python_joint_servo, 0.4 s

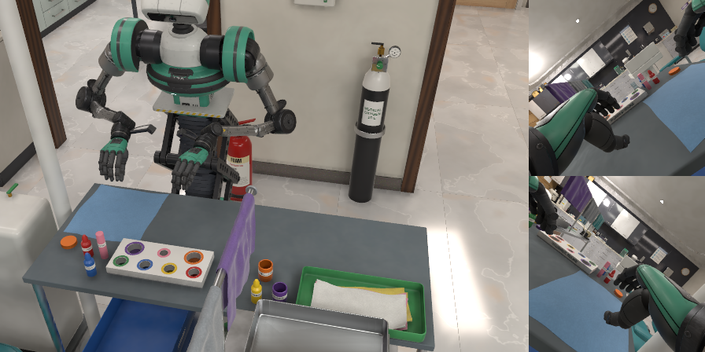R joints 6 40 -34 132 -22 -49 56, 481 -104 90, 61 11 -79, 77 14 62, 54, tips 15 12 124, 21 81 126, 4 81 126, -13 82 122, -28 84 110. L joints -2 29 -25 132 -19 -45 41, 480 109 88, 61 -10 -79, -77 15 -62, 54, tips 15 -12 125, 21 -82 125, 4 -82 126, -13 -82 122, -28 -84 109. Torso joints 259. Base. Camera 1757 622 1115, -79 -15 -59, -19 98 1
right.servo_j([0.112, 0.694, -0.597, 2.298, -0.388, -0.857, 0.972])
right.gripper.move(0.054)
right.move_thumb(0.015, 0.012, 0.124)
right.move_index(0.021, 0.081, 0.126)
right.move_middle(0.004, 0.081, 0.126)
right.move_ring(-0.013, 0.082, 0.122)
right.move_little(-0.028, 0.084, 0.110)
left.servo_j([-0.034, 0.515, -0.439, 2.302, -0.336, -0.778, 0.717])
left.gripper.move(0.054)
left.move_thumb(0.015, -0.012, 0.125)
left.move_index(0.021, -0.082, 0.125)
left.move_middle(0.004, -0.082, 0.126)
left.move_ring(-0.013, -0.082, 0.122)
left.move_little(-0.028, -0.084, 0.109)
torso.move(0.259)
base.move(0.000, 0.000, 0.000)

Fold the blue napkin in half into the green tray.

right.servo_j([0.114, 0.692, -0.599, 2.297, -0.389, -0.858, 0.970])
right.move_index(0.021, 0.082, 0.126)
left.servo_j([-0.034, 0.516, -0.438, 2.301, -0.333, -0.777, 0.717])
left.gripper.move(0.055)
left.move_index(0.021, -0.081, 0.125)
left.move_little(-0.027, -0.084, 0.109)
base.move(-0.002, -0.056, 0.001)
